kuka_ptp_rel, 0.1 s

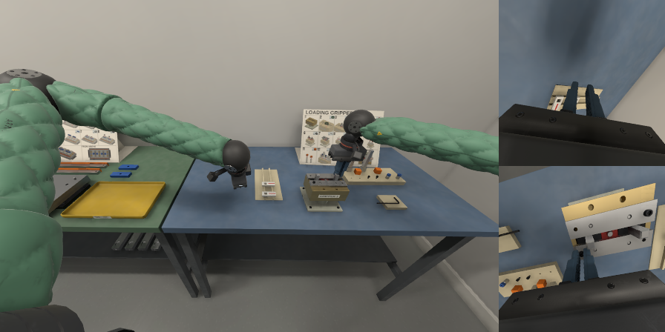R joints 93 49 -91 109 -88 90 48, 745 -210 128, 0 0 -100, -21 98 0, 8. L joints 112 48 -117 137 62 -78 -153, 627 174 113, 49 11 -87, 79 38 49, 15. Torso joints 618. Base. Camera 149 20 543, 79 19 -58, 23 -97 0

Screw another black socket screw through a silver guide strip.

R: PTP_REL {A1 -0.19, A2 0.16, A3 0.23, A4 0.21, A5 -0.14, A6 -0.06, A7 11.35}
R: GRIP(0.0)
